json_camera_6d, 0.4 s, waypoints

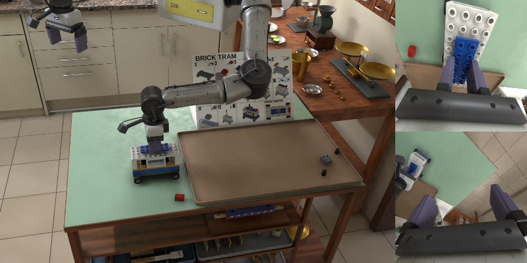R -393 -270 1181, -4 79 61, -88 -31 36, 94. L -144 44 1293, -3 79 61, -20 -61 77, 24. Base. Camera 958, 4 -79 -61
{"right": {"position": [-0.393, -0.270, 1.181], "rotation": [-0.473, 0.524, -0.708, -0.880, -0.314, 0.355], "gripper": 0.094}, "left": {"position": [-0.144, 0.044, 1.293], "rotation": [-0.979, 0.097, -0.177, -0.199, -0.605, 0.771], "gripper": 0.024}, "base": [0.000, 0.000, 0.000]}

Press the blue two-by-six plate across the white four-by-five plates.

{"right": {"position": [-0.393, -0.270, 1.181], "rotation": [-0.473, 0.524, -0.708, -0.880, -0.314, 0.355], "gripper": 0.094}, "left": {"position": [-0.144, 0.047, 1.295], "rotation": [-0.979, 0.098, -0.177, -0.200, -0.605, 0.770], "gripper": 0.000}, "base": [0.000, 0.000, 0.000]}
